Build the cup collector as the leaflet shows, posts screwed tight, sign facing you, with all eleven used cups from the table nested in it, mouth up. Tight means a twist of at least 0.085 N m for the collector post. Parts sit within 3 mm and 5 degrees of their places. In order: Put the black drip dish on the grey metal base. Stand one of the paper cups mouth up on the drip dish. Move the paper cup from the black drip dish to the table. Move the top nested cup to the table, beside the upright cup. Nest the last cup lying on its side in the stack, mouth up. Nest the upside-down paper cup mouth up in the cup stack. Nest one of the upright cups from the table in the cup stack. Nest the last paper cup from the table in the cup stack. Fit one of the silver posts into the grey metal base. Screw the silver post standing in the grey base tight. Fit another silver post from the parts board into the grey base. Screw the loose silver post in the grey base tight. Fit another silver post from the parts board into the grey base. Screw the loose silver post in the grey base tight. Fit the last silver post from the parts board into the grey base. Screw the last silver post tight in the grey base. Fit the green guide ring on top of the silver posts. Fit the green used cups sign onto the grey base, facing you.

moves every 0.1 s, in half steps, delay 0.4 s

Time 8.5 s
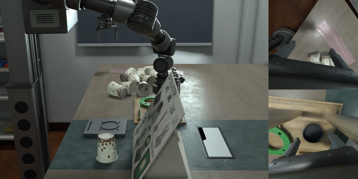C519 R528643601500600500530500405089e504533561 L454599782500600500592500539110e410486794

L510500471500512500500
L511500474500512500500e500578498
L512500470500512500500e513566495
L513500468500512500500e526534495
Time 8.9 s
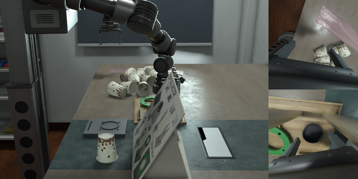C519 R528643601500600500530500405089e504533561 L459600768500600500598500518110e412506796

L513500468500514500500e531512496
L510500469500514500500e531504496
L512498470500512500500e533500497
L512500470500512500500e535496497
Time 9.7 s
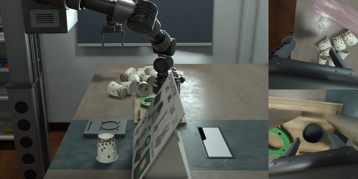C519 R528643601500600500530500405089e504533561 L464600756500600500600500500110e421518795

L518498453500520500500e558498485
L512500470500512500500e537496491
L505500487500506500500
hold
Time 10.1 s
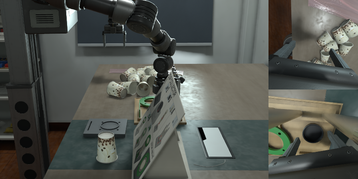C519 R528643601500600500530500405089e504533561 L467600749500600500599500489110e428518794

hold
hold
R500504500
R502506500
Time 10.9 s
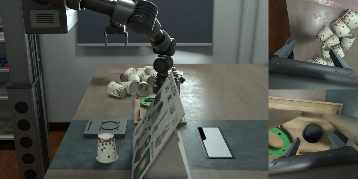C519 R528644601500600500530500405089e504533561 L469600744500600500598500481110e436518791

R502516500
R500510500
hold
hold
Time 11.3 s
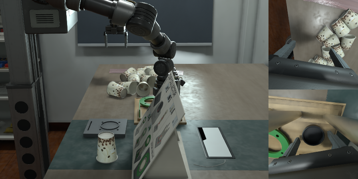C519 R529647601500600500530500405089e503536563 L469600744500600500598500481110e436518791

R500500500500500500497
hold
hold
R500500500500500500497
hold
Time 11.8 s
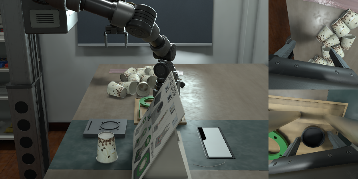C519 R529649601500600500530500405089e503537563 L469600744500600500598500481110e436518791

R500500500500500500497
hold
R500500500500500500497
hold
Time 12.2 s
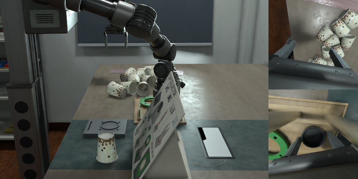C519 R529649601500600500530500405083e503537564 L469600744500600500598500481110e436518791

R500498500500500500497
hold
R500500500500500500497
hold
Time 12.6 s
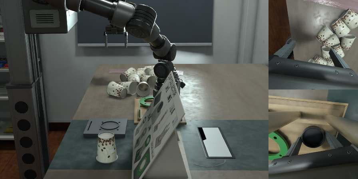C519 R529649601500600500530500405077e503538564 L469600744500600500598500481110e436518791

R500500500500500500497
hold
R500500500500500500497
hold
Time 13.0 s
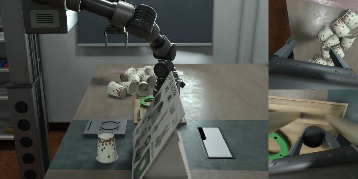C519 R529649601500600500530500405072e503537564 L469600744500600500598500481110e436518791

hold
R498494500
R498484500
R500468500
R500458500e509462487
R502450498
R500452498
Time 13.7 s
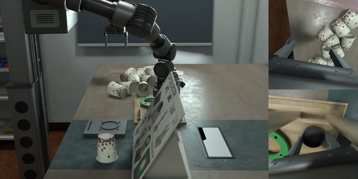C519 R529648601500600500530500405071e503537564 L469600744500600500598500481110e436518791

R500462500500500500500
R500476500
R500488500
hold
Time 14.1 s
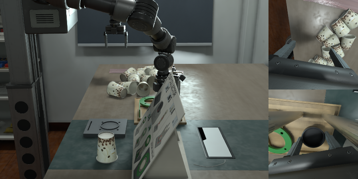C519 R529639601500600500530500405071e505531561 L469600744500600500598500481110e436518791

hold
hold
R495492497
R485482493
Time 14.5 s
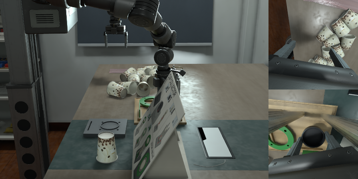C519 R529635601500600500530500405071e505527559 L469600744500600500598500481110e436518791

R470474486
R452474476
R433478466
R421484459
R413494456
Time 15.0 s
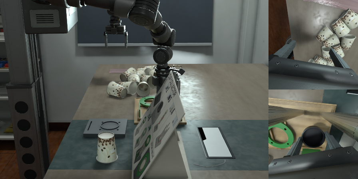C519 R526632600501600500530500405071e505524556 L469600744500600500598500481110e436518791

R409500455e483500445
R407504455e482504449
R409506455e479510451
R411514455e477520452
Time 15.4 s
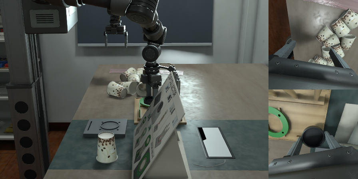C519 R511629592501600500530500405071e503522544 L469600744500600500598500481110e436518791

R411520455e472530456
R413530456e460552447
R417538459e455558448
R426540462
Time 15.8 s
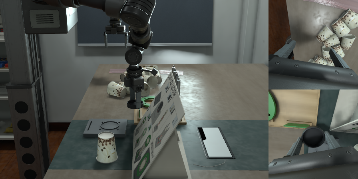C519 R493630583501600500530500405071e499524534 L469600744500600500598500481110e436518791

R439538469
R457528479
R472520486e476526479
R487508493e482518486
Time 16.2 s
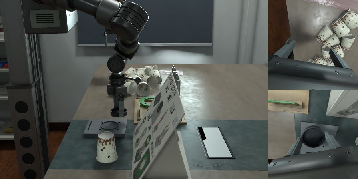C519 R476637575500600500530500405071e491535524 L469600744500600500598500481110e436518791

hold
R500500500
hold
L500500500
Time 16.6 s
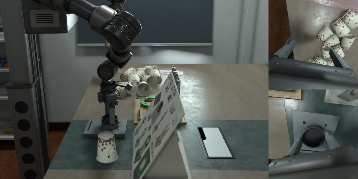C519 R470641572500600500530500405071e487539520 L469600744500600500598500481110e436518791

hold
hold
R502506498
R502512498
R502516498
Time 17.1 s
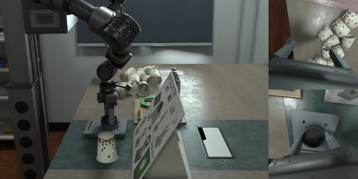C519 R469641572500600500530500405071e486540520 L469600744500600500598500481110e436518791

R502516500
R500514500
R500510500
hold
hold
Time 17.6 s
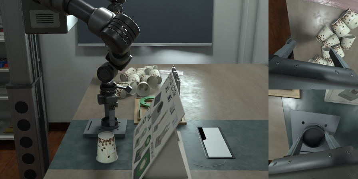C519 R470644571500600500530500405071e485542519 L469600744500600500598500481110e436518791

hold
R500502500
hold
R500504500
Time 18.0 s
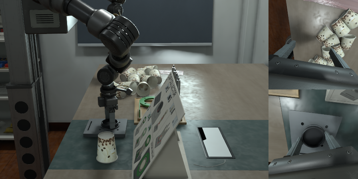C519 R470646571500600500530500405071e485543520 L469600744500600500598500481110e436518791

R500504500500500500515
hold
hold
hold
hold
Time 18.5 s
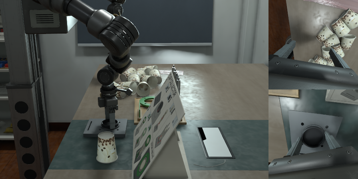C519 R470646571500600500530500405071e484543520 L469600744500600500598500481110e436518791

hold
R498492500 L509500494500496500497
R500484500 L522500484502492500489e537498487
R502470498 L541500472504486499500e566492475
R501456496 L559500459508478500489e596486460
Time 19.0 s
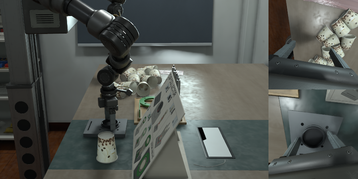C519 R470647571500600500530500405086e484543520 L469600744500600500598500481110e436518791

R501442486500504500500 L576500446510472500500e617480444
R501434474500508500500 L586502438510468500493e627472428
R503428454500512500500 L588508436510468500500e623466415
R502426439500516500500 L587518436510468500500e618462404
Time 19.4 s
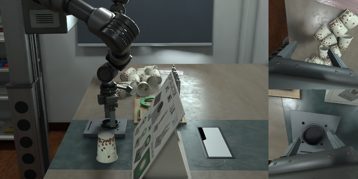C519 R470642571500600500530500405086e485541519 L474600740500600502599500488092e443517789

R502426429500520500500 L582528439510468500500e609464396
R501428423500520502500 L579540443510468500500e596474391
R504428419500520502500 L576550446510470502500
R504432419500522500500 L572560449508474502497
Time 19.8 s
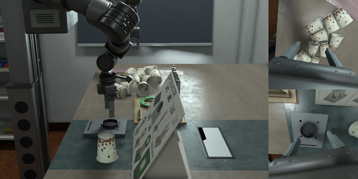C519 R471628565501600500524500403086e484531513 L492601728498600509599501510082e468512775

R503436415500522500500 L564572454506476501500
R503440413498520500500 L555576460506478501500e538558416
R504444411498520502500 L541576470504484501500e527556428
R505448407500522502500 L527570479504488501500e510558451
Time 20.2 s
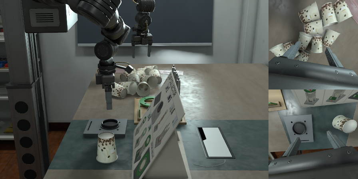C519 R471612547501600500507500400086e466513493 L510612715494599516594500534080e490511749

R505452403500522500500 L514554491
R504460403498520500500 L502538500
R504464401498520500500 L499518504
R506470401498520502500
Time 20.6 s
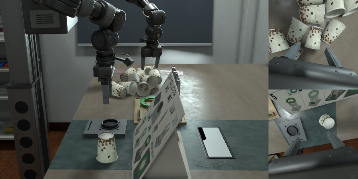C519 R472601531500600500495500400086e449508483 L519625709491598518589500545079e496519736

R505478417498516502500 L500502500
R504486440498512500500
R503490454498510500500
R503492464498508500500
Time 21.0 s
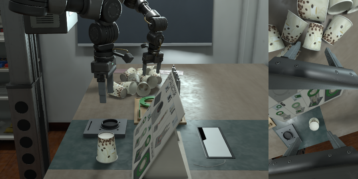C519 R473593511501600500480500402086e428508478 L520632708490598519589500547079e496526732

R502494472
R501496484500502500500
hold
hold
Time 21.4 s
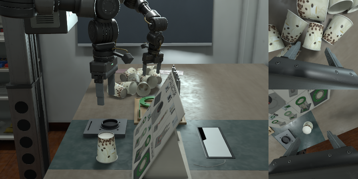C519 R474590498501600500471500404086e420509477 L520632708490598519589500546079e496526732

hold
hold
hold
hold
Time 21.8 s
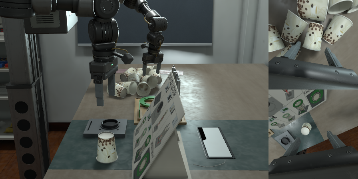C519 R474590496500600500470500405086e419510477 L520632708490598519589500546079e496526732

R500500502
hold
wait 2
L498506502
L497514504
